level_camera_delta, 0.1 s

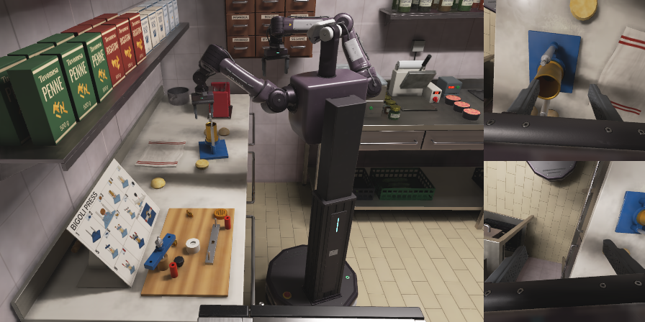R 160 543 1799, 0 100 0, -95 0 -30, 110. L -214 735 1708, 0 100 1, -99 0 -17, 71. Base. Camera 973, -1 51 86, 100 2 0

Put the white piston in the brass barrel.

R499500500 L473493455500502500500 B500500500
